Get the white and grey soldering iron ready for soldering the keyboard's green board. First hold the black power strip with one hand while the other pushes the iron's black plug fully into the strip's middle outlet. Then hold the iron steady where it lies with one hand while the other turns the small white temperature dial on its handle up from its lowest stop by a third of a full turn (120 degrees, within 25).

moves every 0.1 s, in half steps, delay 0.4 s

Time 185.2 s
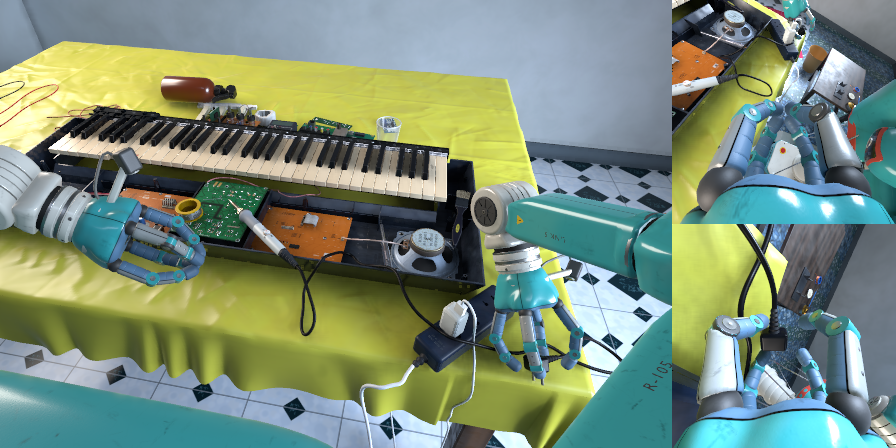C541 R574630330522571433449450430048t500470623i530500623m500530623r468500623e584565303 L459596341587550500545421458007t500511623i510500623m500490623r490500623e355613345

hold
R502496499497504504500
R503496501492508506500e494498505
R503498501489512510500e487494513
R503498501489514510500e486496516
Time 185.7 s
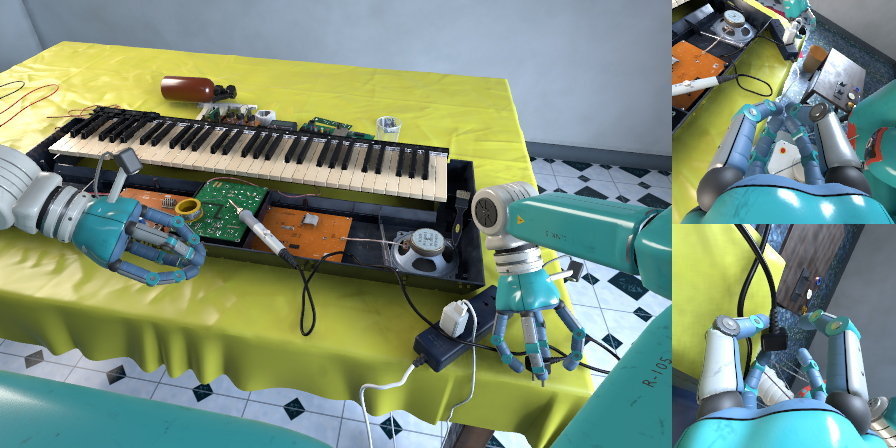C541 R574630329523570433449449430048t500470623i530500623m500530623r469500623e584564303 L459596341587550500545421458007t500511623i510500623m500490623r490500623e355613345

R503496501491512509500
R503496501491510509500e492504511
R503498501492510506500
R500498500496506504500
Rt500499500
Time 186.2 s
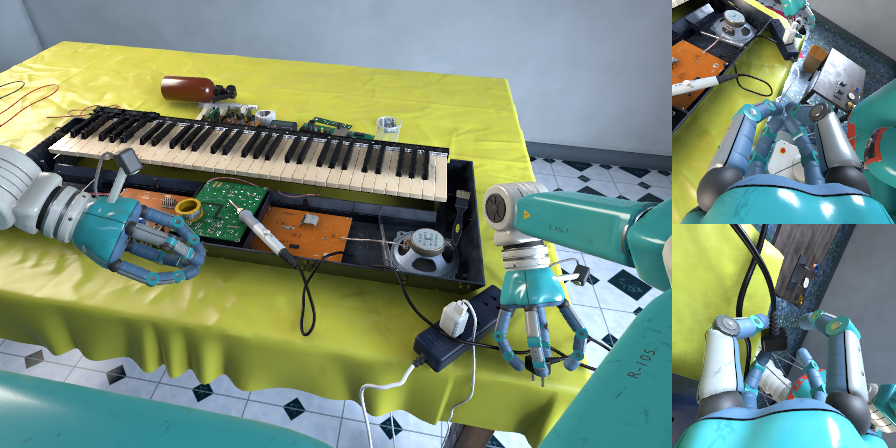C541 R574629330510566425447440440048t500470623i530500623m500530623r469500623e581563306 L459596341587550500545421458007t500511623i510500623m500490623r490500623e355613345

hold
hold
hold
hold
hold
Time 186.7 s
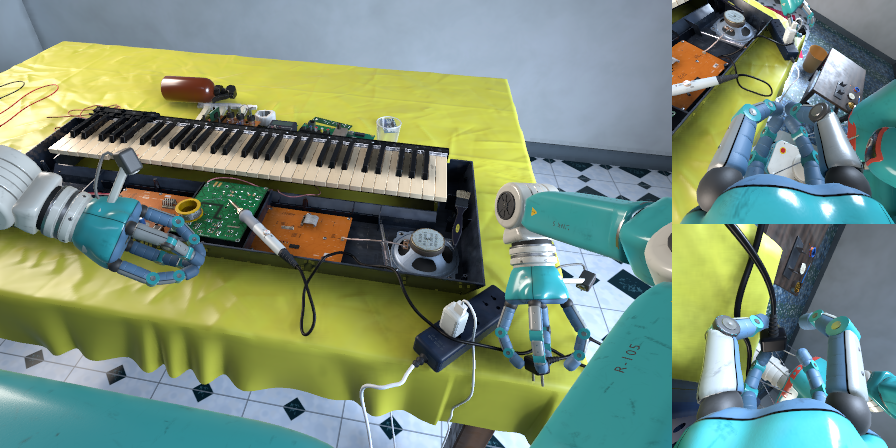C541 R574629330503563422447435445048t500469623i530500623m500530623r469500623e581564307 L459596341587550500545421458007t500511623i510500623m500490623r490500623e355613345

hold
R500498500501500497500t500501500i499500500m500499500r502500499
R499500498501498497500t500505500i496500500m500496500r505500500
R499502498501496497500
R499500498501496497500t500505500i496500500m500496500r505500500
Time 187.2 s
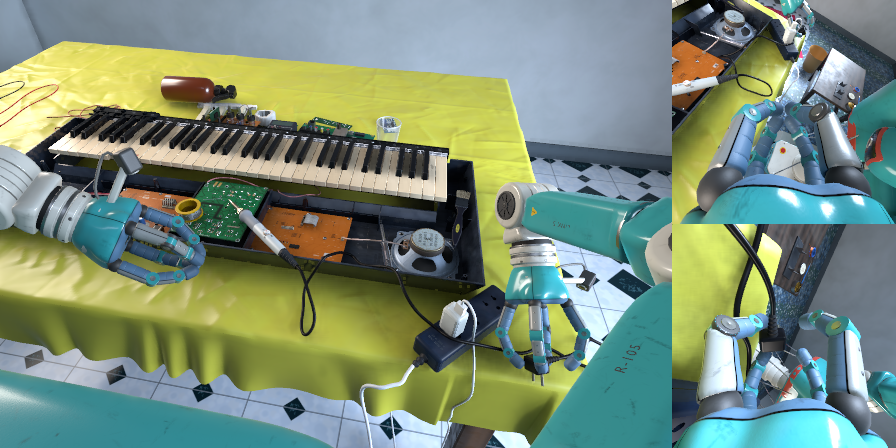C541 R574629330504563422447435445048t500469623i530500623m500530623r469500623e581564307 L459596341587550500545421458007t500511623i510500623m500490623r490500623e355613345

R499498498501496497500t500505500i496500500m500496500r505500500
Rt500505500i496500500m500496500r505500500
Rt500505500i496500500m500496500r505500500
Rt500500499i496500501m500496501r501500500
Rt500499499i496500500m500496500
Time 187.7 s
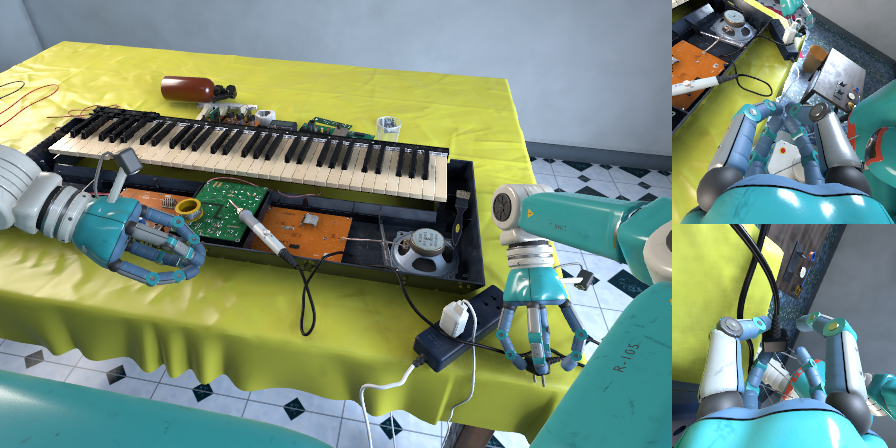C541 R574630330507563423447437443038t500474623i526500623m500526623r475500623e580564307 L459596341587550500545421458007t500511623i510500623m500490623r490500623e355613345

Ri495500500m500495500r500500499
Ri494500500m500494500
hold
Rt500499500i495500500m500495500
Ri499500499m500494499
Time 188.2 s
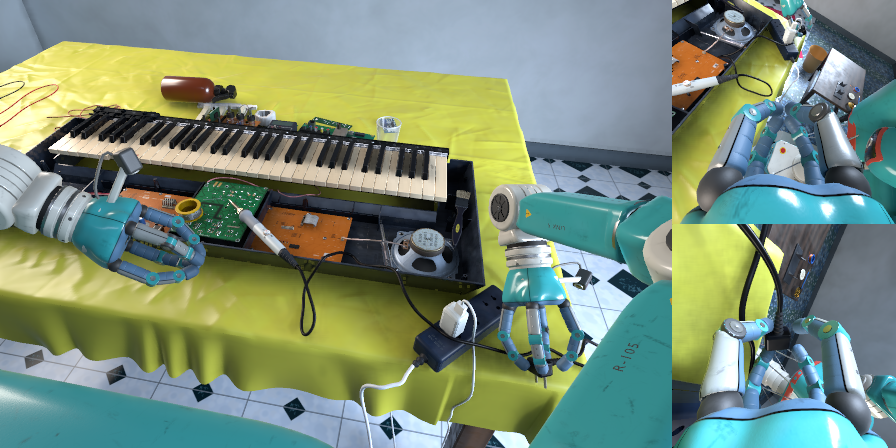C541 R574630330508563423447437443032t500475623i520500623m500520623r476500624e580564307 L459596341587550500545421458007t500511623i510500623m500490623r490500623e355613345

R499496498502502499500m500494499
R499482498510504502500m500494499
R500468500519506502500t500503499i495500498m500496498r504500499
R498468501527508500500t500508498i489500496m500491495r510500497
R496472502530512498500t500512495i483500492m500486491r516500493
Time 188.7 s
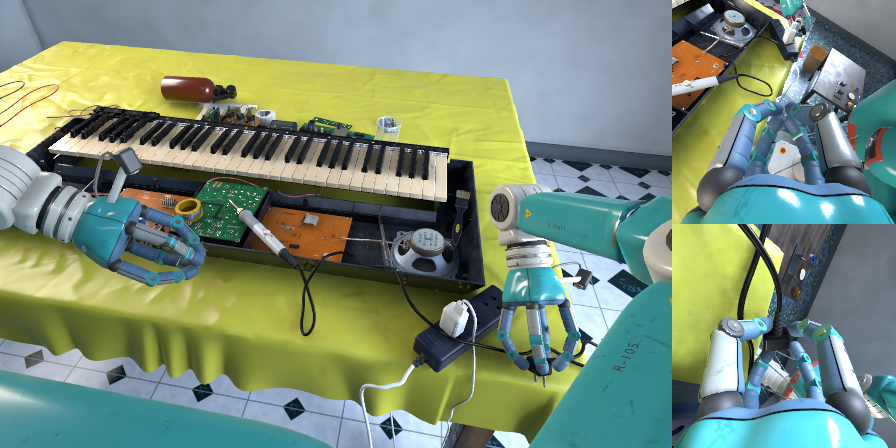C541 R574630330508564423447437443027t500474623i516500623m500514623r476500623e580564307 L459596341587550500545421458007t500511623i510500623m500490623r490500623e355613345

R495476503530514498500t500512495i484500492m500486491r515500493
R495476503530514498500r515500493
R495476503530514498500m500488494
R495476503530516496500m500488494r514500494
R494478505530518496500
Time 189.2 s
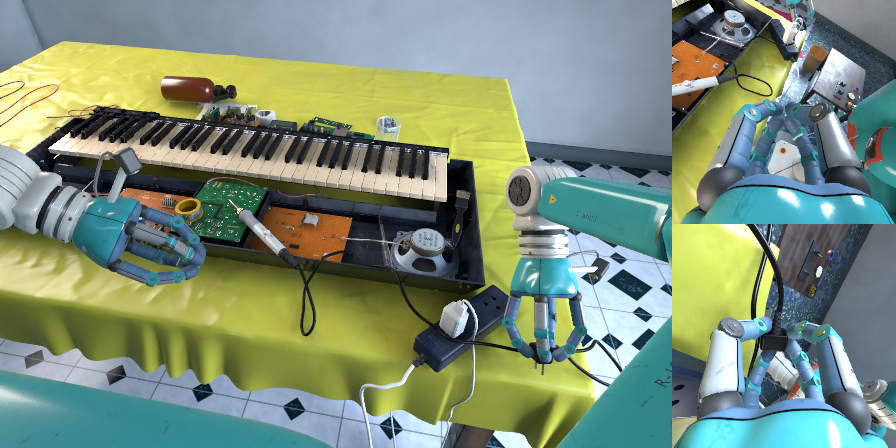C541 R574624331502579438442451435022t500475623i513500622m500509621r479500622e586556296 L459596341587550500545421458007t500511623i510500623m500490623r490500623e355613345

R490478507527520495500
R488480508522524495500
R488482511519524497500
R489484510517522498500
R492486506513518498500
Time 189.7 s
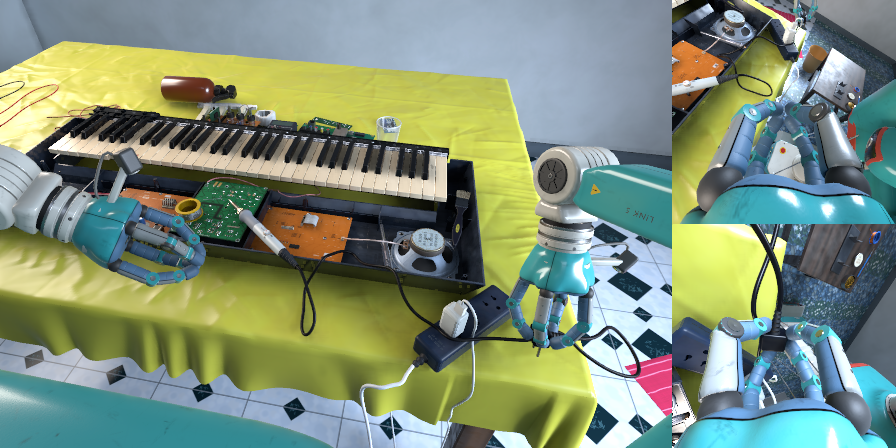C541 R572618333497594465429473435021t500474623i512500622m500509621r479500622e591552284 L459596341587550500545421458007t500511623i510500623m500490623r490500623e355613345

R495492503508510498500
hold
hold
hold
R504504494503490501500
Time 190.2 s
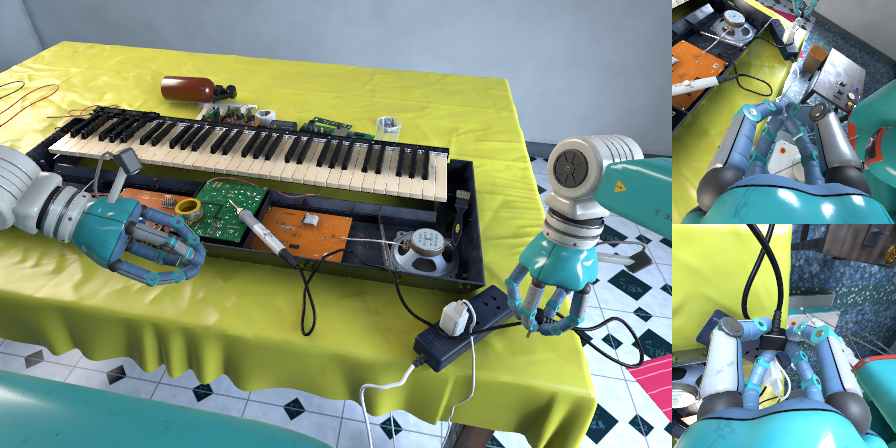C541 R569615336494597478418483445021t500474623i512500622m500509621r479500622e592551279 L459596341587550500545421458007t500511623i510500623m500490623r490500623e355613345

R507512487504480500500e503498487
R510518484504472500500
R510518484506468499500
R512522483508468498500
R512522483508468498500
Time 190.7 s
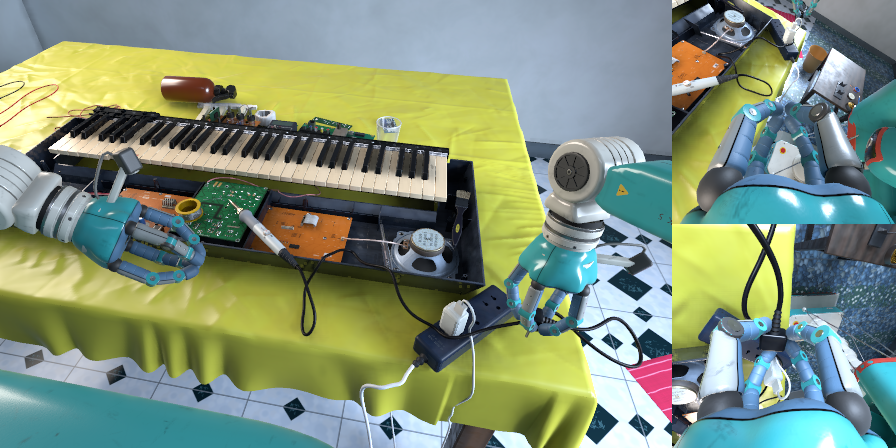C541 R570618334496598481424485437021t500474623i512500622m500509621r479500622e593551278 L459596341587550500545421458007t500511623i510500623m500490623r490500623e355613345

R510524484507468501500
R509526487505470502500
R507524487504474500500m500488492
R506522490504478500500
R505520493504486500500
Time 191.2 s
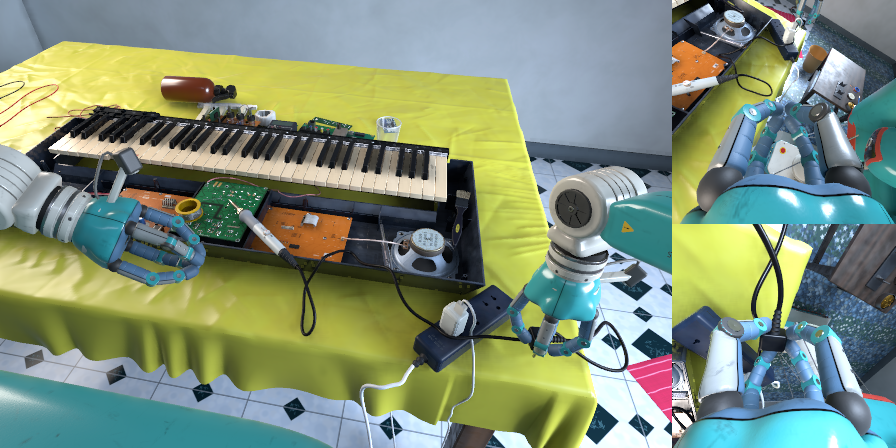C541 R573625330502599487447490416021t500474623i512500622m500509621r479500622e595554272 L459596341587550500545421458007t500511623i510500623m500490623r490500623e355613345

R502518495503494501500
R499510498
Rm500489494
hold
hold
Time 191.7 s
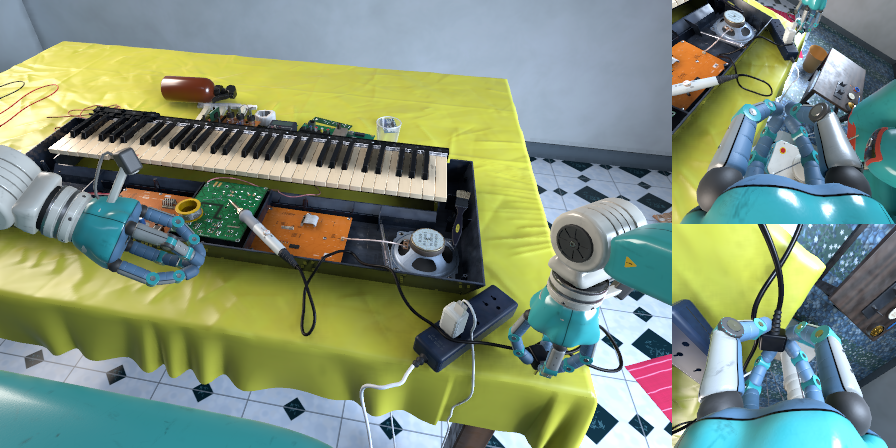C541 R575631329503599490459493409021t500474623i512500622m500508621r479500622e597556270 L459596341587550500545421458007t500511623i510500623m500490623r490500623e355613345

R501498497
R501500497
hold
hold
Rt500508497i494500496m500496497r508500496
Rt500501499i507500500m500511501r498500500
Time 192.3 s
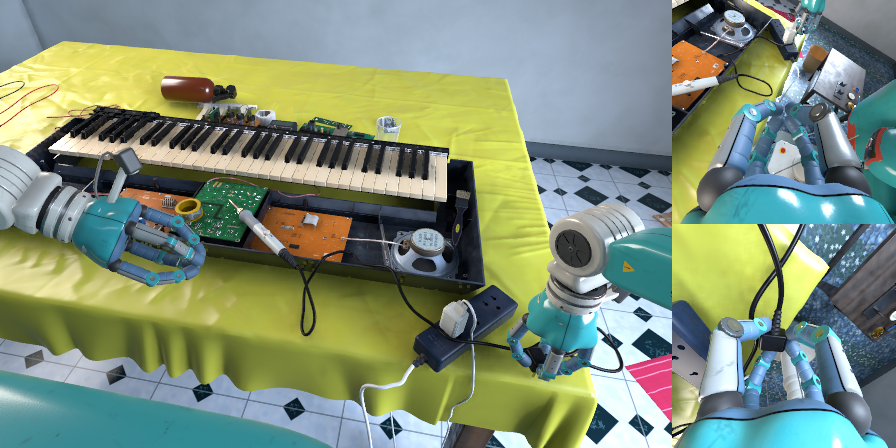C541 R575631329503599490459492409021t500474623i512500622m500508621r479500622e597556270 L459596341587550500545421458007t500511623i510500623m500490623r490500623e355613345

Rt500496500i517500501m500520502r491500501
Rt500495500i518500501m500522502r490500501
Rt500495501i514500502m500515502r491500502
Rt500498501i506500501r496500501
Rm500502500
hold
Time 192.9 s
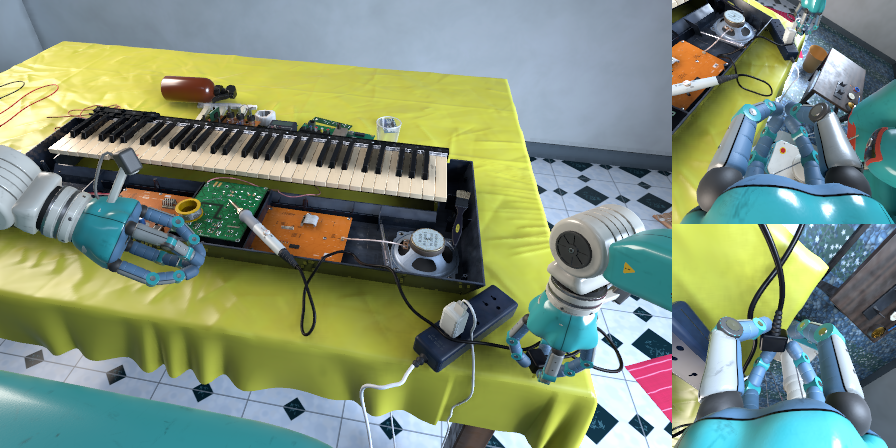C541 R575631329503599490459492409039t500471623i524500622m500523623r473500622e597556270 L459596341587550500545421458007t500511623i510500623m500490623r490500623e355613345

hold
hold
hold
hold
hold
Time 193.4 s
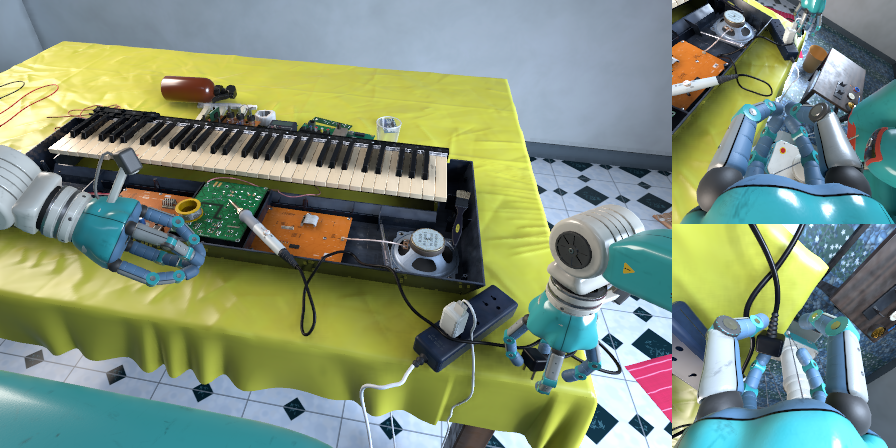C541 R575631329503599490459492409048t500469624i530500623m500530623r469500624e597556270 L459596341587550500545421458007t500511623i510500623m500490623r490500623e355613345

hold
hold
hold
hold
hold
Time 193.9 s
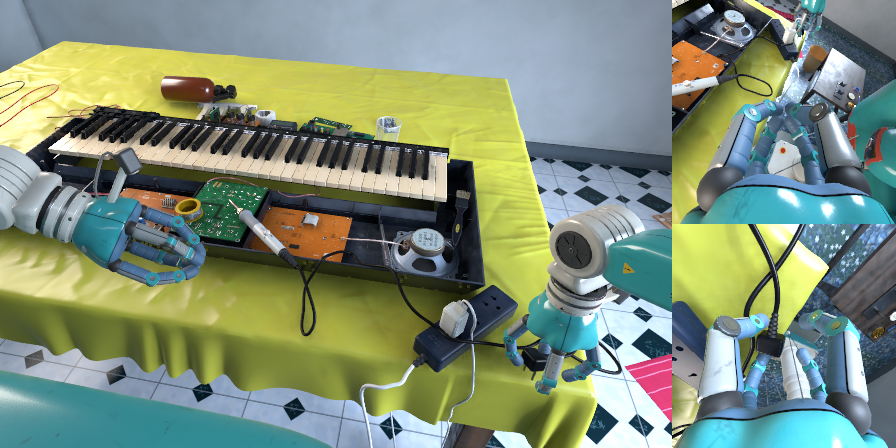C541 R575631329503599490459492409048t500469624i530500623m500530623r469500624e597556270 L459596341587550500545421458007t500511623i510500623m500490623r490500623e355613345

hold
hold
hold
hold
hold
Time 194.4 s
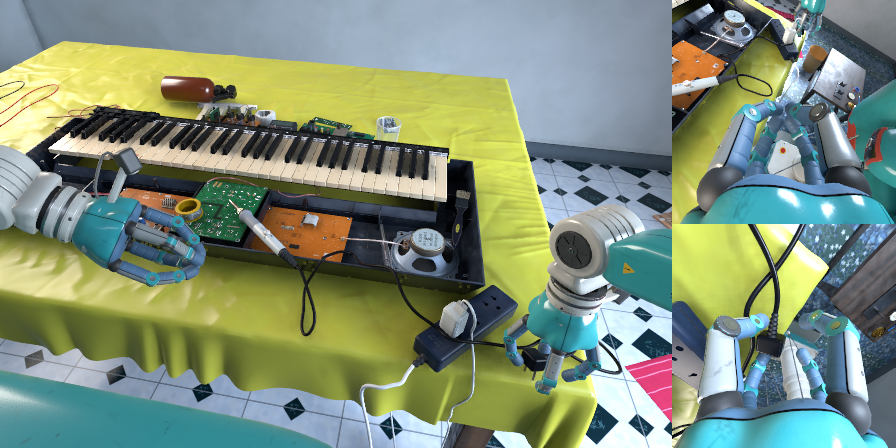C541 R575631329503599490459492409048t500469624i530500623m500530623r469500624e597556270 L459596341587550500545421458007t500511623i510500623m500490623r490500623e355613345

hold
hold
hold
hold
hold
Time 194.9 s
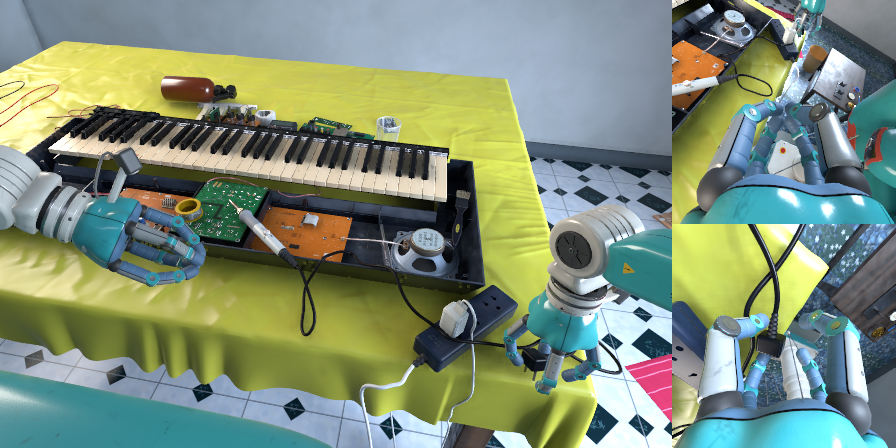C541 R575631329503599490459492409048t500469624i530500623m500530623r469500624e597556270 L459596341587550500545421458007t500511623i510500623m500490623r490500623e355613345

hold
hold
hold
hold
hold
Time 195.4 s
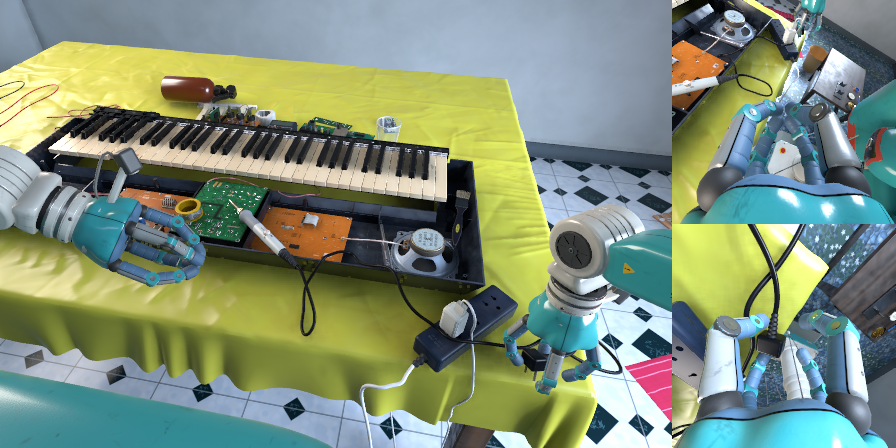C541 R575631329503599490459492409048t500469624i530500623m500530623r469500624e597556270 L459596341587550500545421458007t500511623i510500623m500490623r490500623e355613345

hold
hold
hold
hold
hold
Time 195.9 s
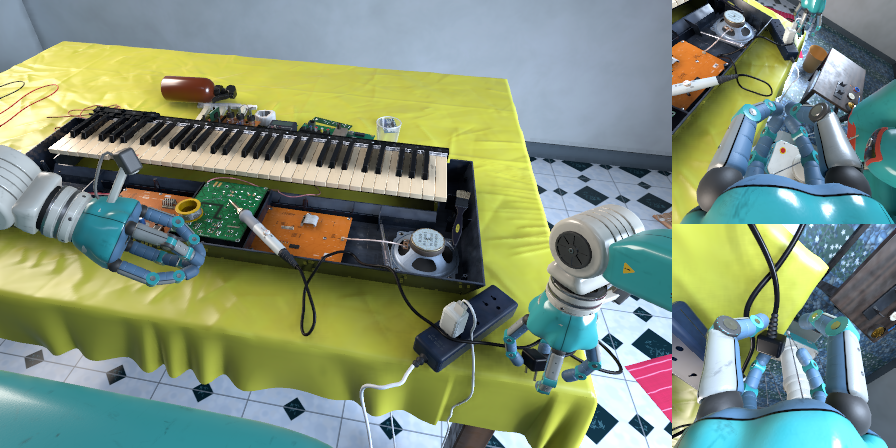C541 R575631329503599490459492409048t500469624i530500623m500530623r469500624e597556270 L459596341587550500545421458007t500511623i510500623m500490623r490500623e355613345

hold
R498496501495504498500
R498496501487508497500
R497496504483512497500
R498494505480516496500
R498494505478518496500
